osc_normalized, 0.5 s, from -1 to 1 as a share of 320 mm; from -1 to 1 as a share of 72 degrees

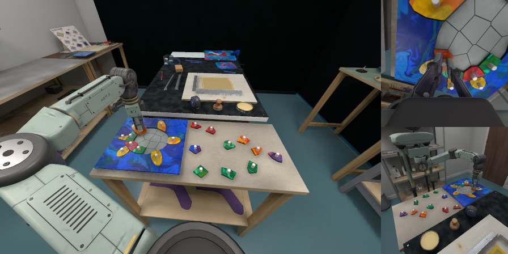R 713 296 46, 0 0 -100, -92 -38 0, 9. Base. Camera 239 7 495, 74 6 -67, 9 -100 0

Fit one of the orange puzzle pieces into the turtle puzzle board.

[0.002, 0.006, -0.019, 0.000, 0.000, 0.000, 0.89, 0.000, 0.000, 0.000]
